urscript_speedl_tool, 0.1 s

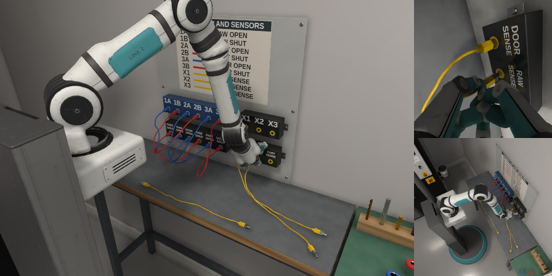R 152 643 1029, 32 77 56, 95 -20 -25, 13, tips 0 -6 144, -14 4 120, 15 22 108, -6 8 148, 20 7 92. Base. Camera 1646, -2 46 89, 100 4 0

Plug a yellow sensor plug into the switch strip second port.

speedl(in_tool([0.006, 0.000, 0.004, 0.00, 0.00, 0.00]), a=5)
rq_move(240)
set_thumb([0.000, 0.000, 0.000])
set_index([0.000, 0.000, 0.000])
set_middle([0.000, 0.000, 0.000])
set_ring([0.000, 0.000, 0.000])
set_little([0.000, 0.000, 0.000])
set_base([0.000, 0.000, 0.00])
